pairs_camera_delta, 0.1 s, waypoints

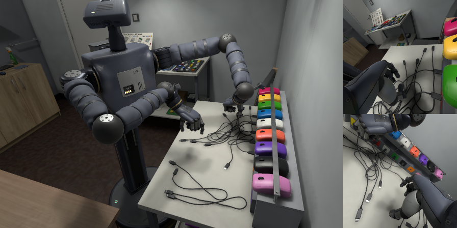R 93 74 936, 9 86 51, 93 11 -35, 50, tips 15 2 124, 15 91 125, 6 43 74, -10 40 66, -21 39 59. L 333 0 1076, 26 77 58, 38 47 -80, 9, tips 18 -30 106, 17 -65 108, 6 -43 74, -10 -40 66, -22 -39 60. Base. Camera 672, -8 -86 -51

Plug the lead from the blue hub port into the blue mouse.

R: position x=+1 y=+0 z=+0 rotation rx=+0.0 ry=+0.4 rz=+0.4 grip=-1 thumb thumb_x=+0 thumb_y=+0 thumb_z=+0 index index_x=+0 index_y=+0 index_z=+0 middle middle_x=+0 middle_y=+0 middle_z=+0 ring ring_x=+0 ring_y=+0 ring_z=+1 little little_x=+0 little_y=+0 little_z=+0 | L: position x=+4 y=-2 z=+33 rotation rx=+1.3 ry=-3.3 rz=-5.8 thumb thumb_x=+0 thumb_y=+0 thumb_z=+0 index index_x=+0 index_y=+0 index_z=+0 middle middle_x=+0 middle_y=+0 middle_z=+0 ring ring_x=+0 ring_y=-1 ring_z=-1 little little_x=+0 little_y=+1 little_z=-1 | base forward=+0 left=+0 turn_left=+0.0
